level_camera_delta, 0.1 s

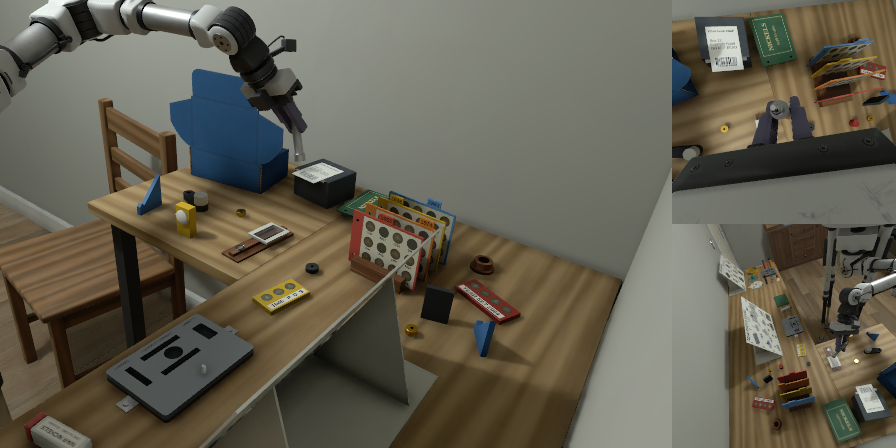R -53 347 1048, 54 81 23, 74 -32 -60, 17. Base. Camera 606, 4 48 88, 100 -9 0

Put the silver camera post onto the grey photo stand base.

R498503489501502501483 B500500500
